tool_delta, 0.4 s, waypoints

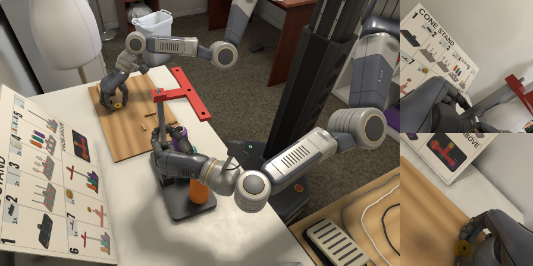R -283 638 746, 0 100 0, -81 0 -58, 29, tips 15 24 124, 24 66 126, 6 69 125, -10 40 66, -22 39 59. L -71 432 419, -39 0 92, 92 -1 39, 1, tips 16 -36 124, 16 -58 125, 7 -45 63, -10 -43 56, -22 -42 51. Base. Camera 663, 2 72 69, 100 -3 0

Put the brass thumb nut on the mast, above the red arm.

R500500500500500500495t500500500i500497499m500494500r500500500l500500499 L496500500500499500499t497471487i506530485m500500500r500501500l500500500 B500500500
